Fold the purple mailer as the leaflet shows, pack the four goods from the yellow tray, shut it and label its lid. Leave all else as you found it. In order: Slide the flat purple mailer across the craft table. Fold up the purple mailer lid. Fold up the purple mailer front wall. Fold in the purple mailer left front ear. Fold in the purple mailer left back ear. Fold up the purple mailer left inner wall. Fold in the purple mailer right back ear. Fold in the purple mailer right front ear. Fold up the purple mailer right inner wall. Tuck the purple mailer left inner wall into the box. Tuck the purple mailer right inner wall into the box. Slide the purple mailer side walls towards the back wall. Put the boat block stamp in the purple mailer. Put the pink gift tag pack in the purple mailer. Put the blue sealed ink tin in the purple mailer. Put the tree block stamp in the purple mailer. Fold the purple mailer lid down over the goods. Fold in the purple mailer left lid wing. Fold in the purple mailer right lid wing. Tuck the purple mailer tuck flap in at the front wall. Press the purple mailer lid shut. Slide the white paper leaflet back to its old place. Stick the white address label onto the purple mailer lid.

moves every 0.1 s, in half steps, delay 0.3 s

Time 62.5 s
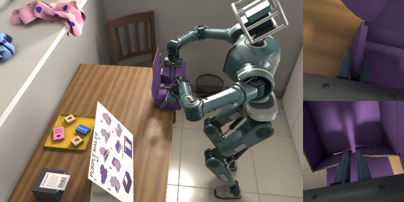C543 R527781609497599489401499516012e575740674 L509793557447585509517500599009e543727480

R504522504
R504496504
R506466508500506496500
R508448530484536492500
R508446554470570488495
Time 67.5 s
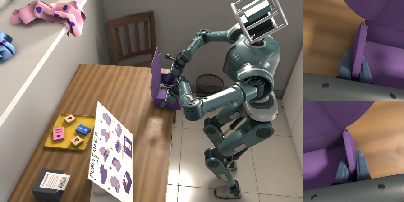C543 R517789614448585509519501598011e582749676 L508793558448585510518499598009e543726480

R498504504
R498520504
R500536504
R500552504
R500564504500502498504
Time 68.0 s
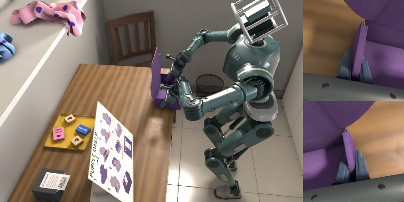C543 R517789614448585510519500598009e582749675 L508793558448585510518500598009e543726480

R500558504
R502542504
R500526504
R500516504
R500512504
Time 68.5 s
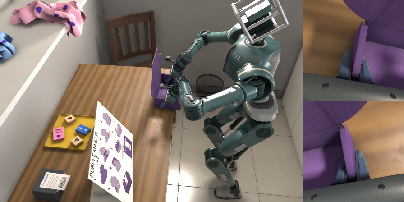C543 R517793614448585509518500598009e583751675 L508793558448585510518500598009e542726481

hold
hold
R492498506 L484494502500502500500
R482486512500504500500 L470480514500504500500
R466480524500508500500 L446476528500508500500
R458486532500512500500 L434486538500512500500
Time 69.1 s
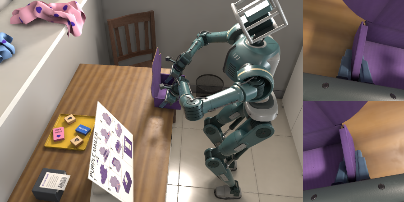C543 R517793614448585509518500598009e583751675 L508793558448585510518500598009e542726481

R452494536500512500500 L426496541502512500500
R448498538500514500500e486486496 L424500543502512502500e488498546
R448500538500514500500 L426500543500512502500
R448500538500514500500 L426498543500512500500
R448502538500516500500 L426500543500514500500
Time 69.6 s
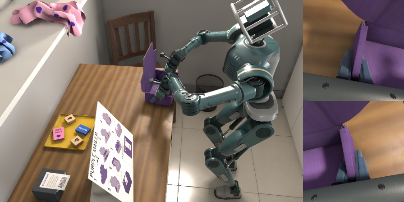C543 R507790621449585514528500596009e581749675 L493790566449585514527500596009e540725487

R448502538502516500500 L426500543502514502500
R450504538502516500500 L430502542502514502500
R456510534502516500500 L434504540502512500500
R470518526502512500500 L452514530502510500500
R484524516502508500500 L470522518
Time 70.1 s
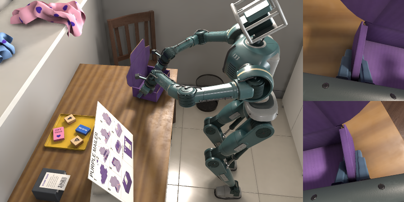C543 R494790631451585520538501592009e577747672 L473790578451585520538500592009e538726502

R494518506 L486516508
R500510502500502500510 L496506500500502500507
R500508502500502502507
hold
R500508500502500500500
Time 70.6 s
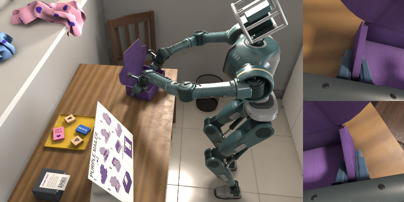C543 R488793635453585523544500590009e575747669 L464793584453585523544500590009e538731516

R500508500502500500512 L498504500502500502512
hold
L498506498500500500500
L500506498
hold
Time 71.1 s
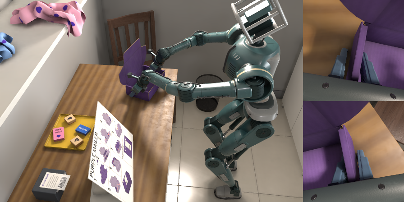C543 R488793636453585524545500589021e574747669 L464793584452585524544500590028e538731516

hold
R508474494 L510458494e494466474
R516440490 L522410488e490436452
R520416488 L526380480502498502500
R522416488e496464514 L522386472500494502494
R526422488498498498500 L498402448500484506500
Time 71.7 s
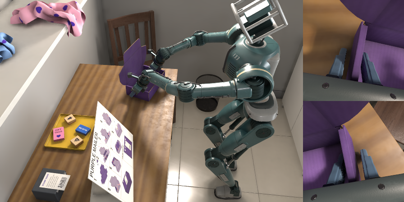C543 R489791636453585524545500589028e575747669 L465791584453585523544500590028e538728514

R536428490498494496500 L477418422500476510492
R554442492500490494500 L461432402502468514500
R568454494498486492500 L453440396502464516495
R578466495498484490500 L451446396500464516500e512472458
R582474495498484490500 L453448396500466516497e512474462
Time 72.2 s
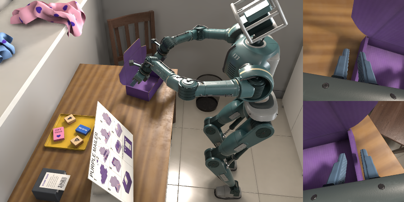C543 R496770633453586522544500590028e574739673 L466763572446582518534501594017e537713500

R584478493496482488500 L453458390500466516500e512482464
R584478495496482488500 L453474386500466514500
R584476495498482488500 L455496384500468514500
R584476495498482488500 L457518384500470514492
R584478495496482488500e534474528 L459532386500474512500e506520470
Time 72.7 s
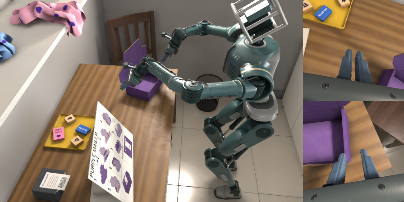C543 R516761631457589514530499595028e582735682 L454749544432573500503503600008e540707488

R580478495496484488500e536462530 L463534394500476510500e508518478
R552486498498490492500e524470520 L478520434500486508500
Re506488504 L492508476
L498502500500500500500
hold
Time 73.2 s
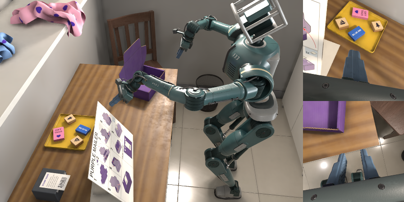C543 R538754630465593505514500599028e591729689 L442753515426565482476501597000e542711480

R500500498
hold
hold
L502498500
R502498498 L504498502
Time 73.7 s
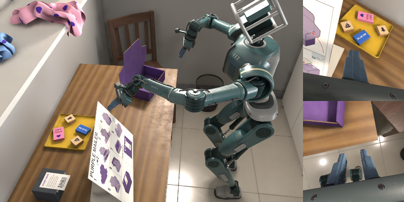C543 R540754629466594505513500599028e592728690 L441754512426564480474500597000e542712480

hold
hold
hold
L494506480
L490510460
L494510452
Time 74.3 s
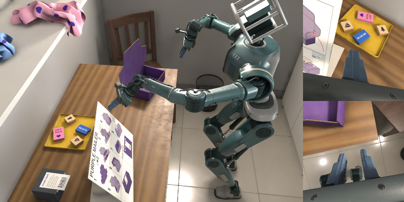C543 R540753629466594505513500599028e592728690 L441754512426564480474500597000e543711479

L500504454
L502500448
L504500438
L505500430e520496464
L505500428
